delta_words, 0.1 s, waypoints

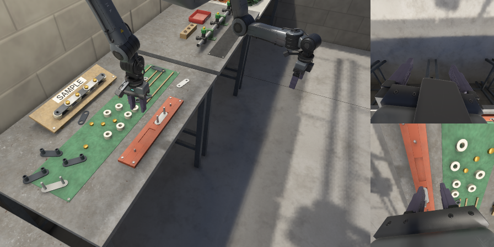R -181 731 821, -1 100 0, -94 -1 35, 39. L 572 785 1092, 0 100 0, -60 0 -80, 94. Base. Camera 1726, 1 71 71, 100 -2 0

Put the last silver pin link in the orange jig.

R left 34 up 7 near 35 cw 7 L right 0 B499500500
